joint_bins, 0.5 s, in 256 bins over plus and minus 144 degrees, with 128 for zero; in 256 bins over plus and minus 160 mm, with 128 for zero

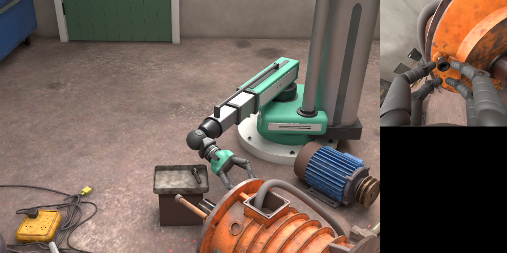R joints -58 105 105 75 -79 45, 239 748 279, -71 66 -25, 63 43 -65, 26, tips 19 -22 145, 18 20 146, -18 11 144, -18 -10 144. Torso joints 12. Camera 349 1907 1184, 6 -86 -51, -100 -6 -1

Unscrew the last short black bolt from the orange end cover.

128 126 126 131 128 174 54 128 131 128 128 130 128 128 128 128 128 128 128 127
